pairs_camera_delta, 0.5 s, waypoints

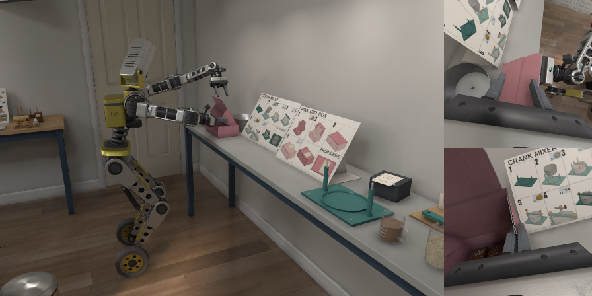R 21 -178 2240, 93 -1 38, 36 31 -88, 3. L 3 -344 2287, 27 91 -33, -91 13 -38, 51. Base. Camera 632, -1 -95 -31

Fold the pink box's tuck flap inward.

R: position x=+0 y=+1 z=+0 rotation rx=+0.2 ry=+0.3 rz=+0.6 grip=+6 | L: position x=+3 y=+6 z=+4 | base forward=+0 left=+0 turn_left=+0.0
